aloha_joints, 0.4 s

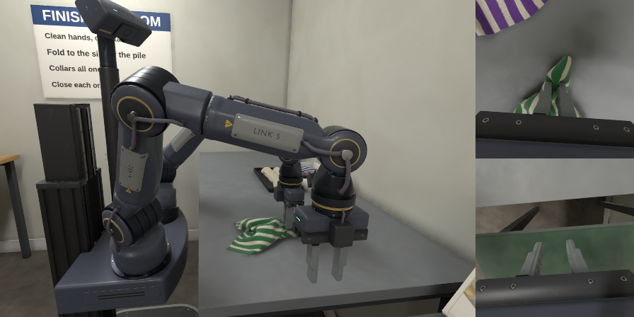R joints 37 19 19 79 -26 77 -105, 442 -453 106, 0 0 -100, 100 0 0, 36. L joints -44 60 -7 60 -9 74 43, 489 -137 38, 0 0 -100, 0 -100 0, 9. Torso joints 369. Base. Camera 228 -818 401, 15 96 -22, 99 -15 1
[-0.766, 1.039, -0.124, 1.048, -0.163, 1.286, 0.753, 0.08, 0.653, 0.324, 0.340, 1.379, -0.447, 1.352, -1.833, 0.32, 0.369, 0.000, 0.000, 0.000]

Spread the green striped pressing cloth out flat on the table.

[-0.754, 1.059, -0.125, 1.021, -0.164, 1.288, 0.743, 0.06, 0.653, 0.324, 0.340, 1.379, -0.447, 1.353, -1.833, 0.32, 0.369, 0.000, 0.000, 0.000]
